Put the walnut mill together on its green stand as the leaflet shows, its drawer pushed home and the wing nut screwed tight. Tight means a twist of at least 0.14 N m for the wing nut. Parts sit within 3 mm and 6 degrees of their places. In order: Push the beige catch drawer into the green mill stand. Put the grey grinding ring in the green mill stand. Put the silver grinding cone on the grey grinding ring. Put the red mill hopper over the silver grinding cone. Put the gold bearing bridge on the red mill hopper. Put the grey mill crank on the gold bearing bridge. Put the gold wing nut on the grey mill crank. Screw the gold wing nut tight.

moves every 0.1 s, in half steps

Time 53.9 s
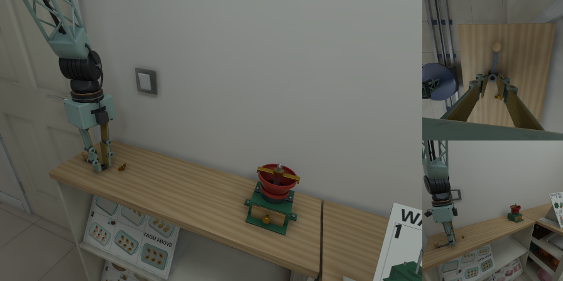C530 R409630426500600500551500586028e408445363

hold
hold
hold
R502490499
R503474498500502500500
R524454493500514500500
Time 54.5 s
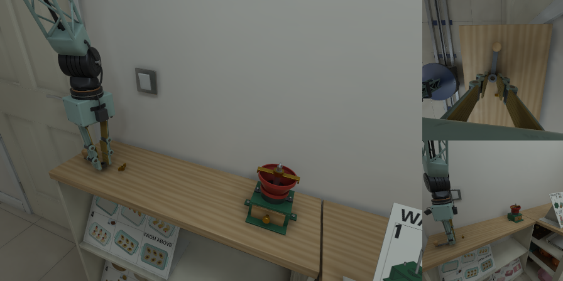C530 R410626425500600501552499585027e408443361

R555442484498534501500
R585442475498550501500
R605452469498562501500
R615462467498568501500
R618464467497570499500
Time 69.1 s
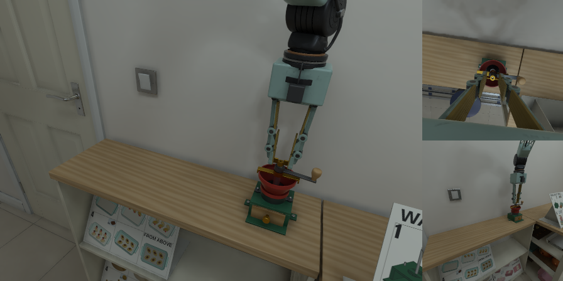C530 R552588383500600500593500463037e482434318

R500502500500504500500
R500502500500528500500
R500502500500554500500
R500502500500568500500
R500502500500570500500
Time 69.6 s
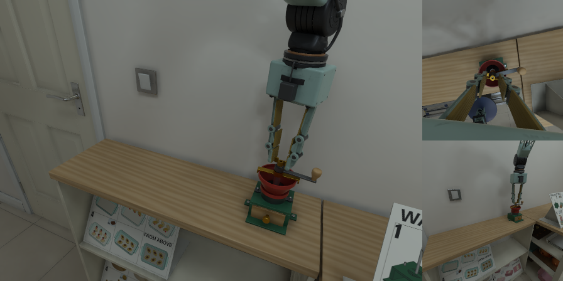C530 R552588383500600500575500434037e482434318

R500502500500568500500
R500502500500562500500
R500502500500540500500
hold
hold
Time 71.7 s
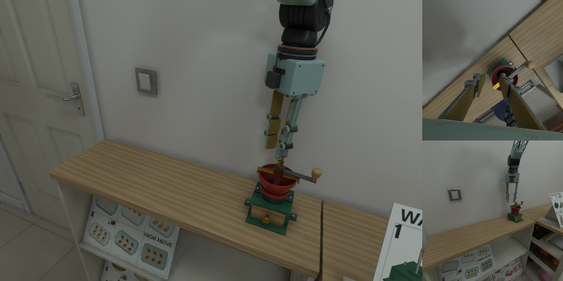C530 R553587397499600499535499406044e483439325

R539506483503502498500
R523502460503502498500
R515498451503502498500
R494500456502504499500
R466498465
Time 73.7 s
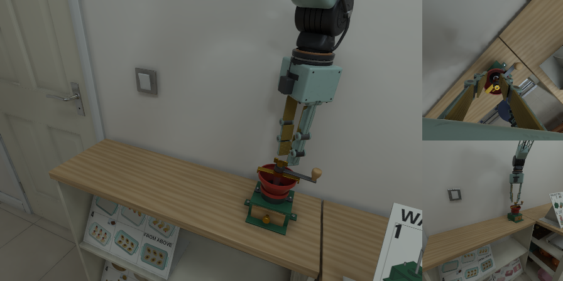C530 R558588388500600501524501403043e486438321

R462500470499504498500
R443500484
R437498485497502499500
R448500499498504501500
R465500524
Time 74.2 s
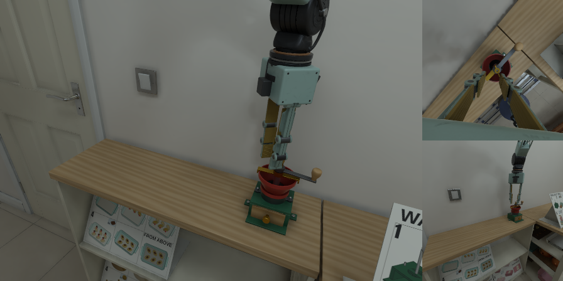C530 R544588385501600501521501402044e478431318

R481500542498502504500
R492500552497504502500
R512500543
R539502529501502502500
R562502516503502501500
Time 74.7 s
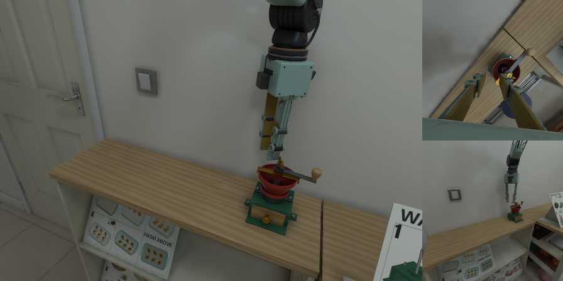C530 R548588395500600499519499402044e480436325

R567502512503502501500
R553500500503502501500
R536504475502504499500
R518500456
R506498449502502496500
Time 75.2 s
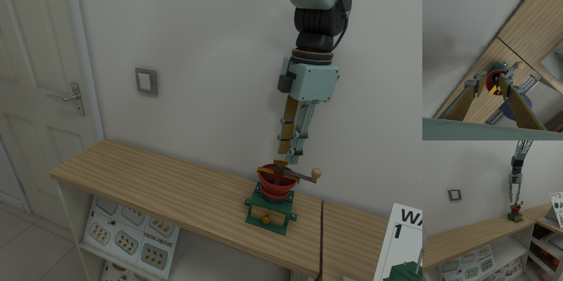C530 R558588390499600500516500401043e487440323

R488498457501504497500
R460500474
R440500488498502501500
R436500491498502501500
R447500505498504501500
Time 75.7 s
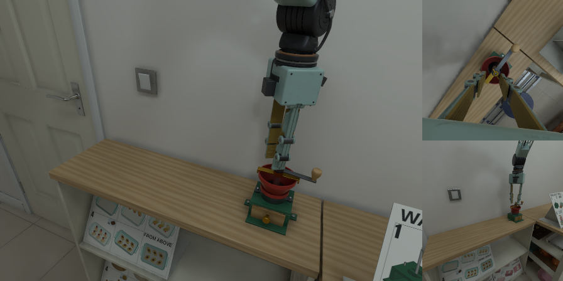C530 R546588385501600501513501401044e480433318

R468500527
R485502545498502501500
R498502550498504501500
R515500543
R541500525501502502500
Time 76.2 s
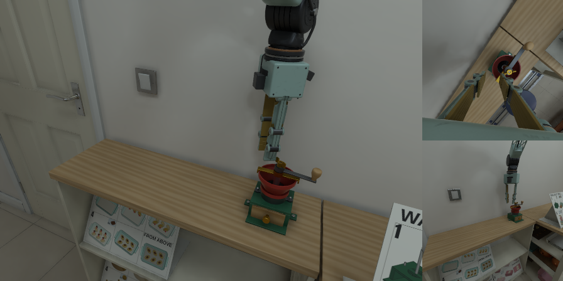C530 R545588395500600499511499401044e479435324

R562500509503502501500
R568502504503502501500
R554502494503502501500
R535504473502502499500
R514500457503504498500
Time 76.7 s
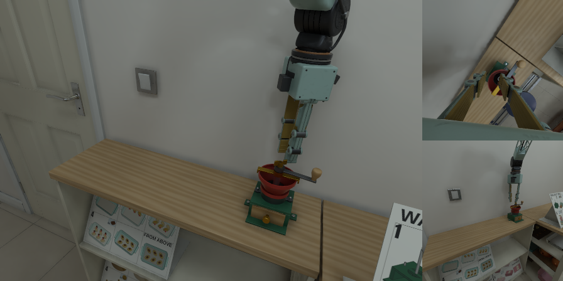C530 R559589392499600499508500400043e487441325

R502498450
R483500458501502497500
R458500478499502498500
R454498490497502499500
R474500487
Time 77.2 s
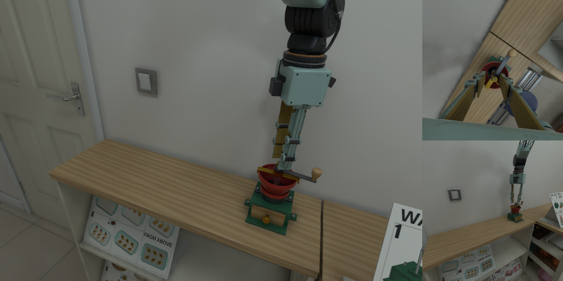C530 R552589385501600501506501400044e483434319

R494502485
hold
hold
hold
R500500500500500500475
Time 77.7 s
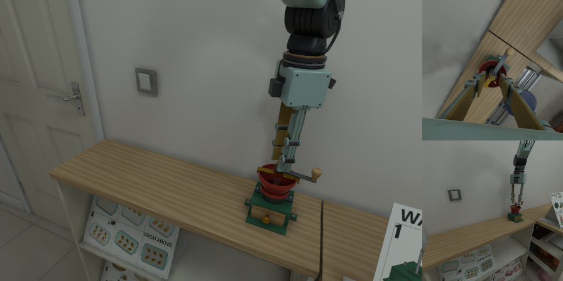C530 R552589383500600500506500400044e482434318

hold
hold
hold
hold
hold
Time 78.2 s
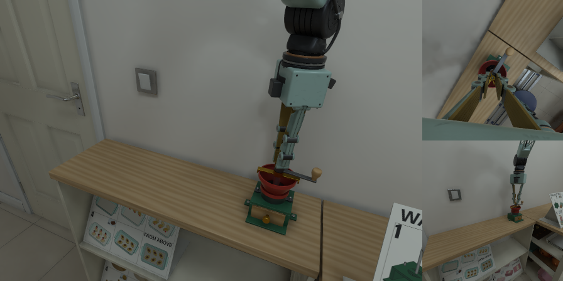C530 R552589383500600500506500400019e482434318

R500500500500518500500
R500500500500548500500
R500500500500568500500
R500500500500574500500
R500500500501574502500
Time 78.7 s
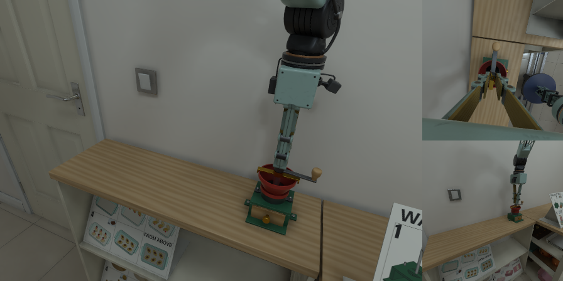C530 R552589383501600500455500410020e482434318

R500500500501574502500
R500502500500566500497
R500502500500554500508
R500502500500536500500
hold
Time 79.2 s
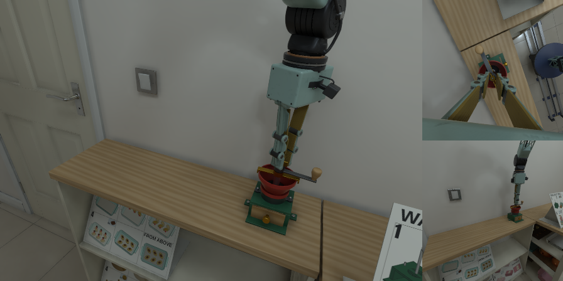C530 R552589383500600500420500441022e483434318

R499502503500506500500
R499502503500504500505
hold
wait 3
R499502503500502500534
hold
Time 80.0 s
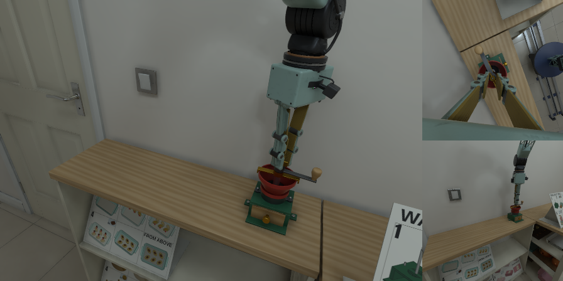C530 R552589383500600500419500441022e483434318

hold
hold
hold
hold
R499492498
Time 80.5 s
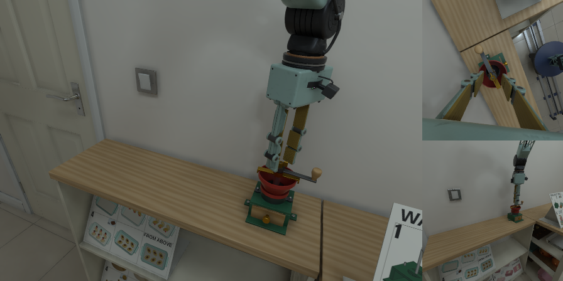C530 R552589383500600500419500442056e483434318

R499476498
R500452500
R500428500
R500412500
R500404500
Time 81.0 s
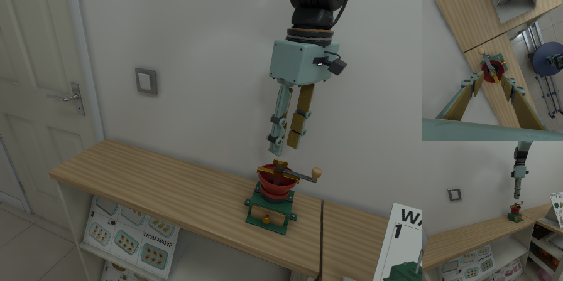C530 R552574383501600500419501442056e478429313

R500416500
R501436502
R501458502
R501478502
R500490500
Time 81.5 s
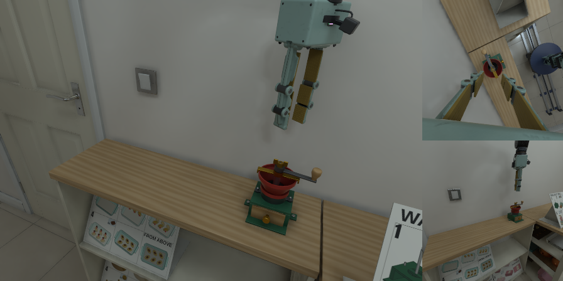C530 R552558383500600500419500442056e473424309

hold
R500498500
hold
hold
hold
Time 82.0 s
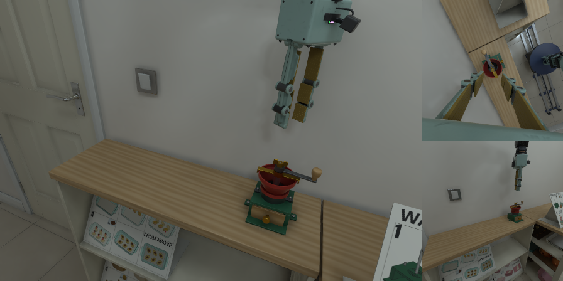C530 R552558383500600500419500442056e473424309

hold
hold
hold
hold
hold
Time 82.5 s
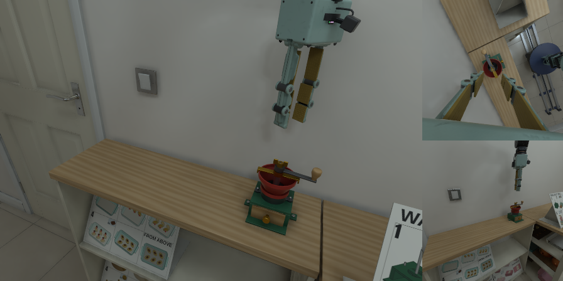C530 R552558383500600500419500442056e473424310

done
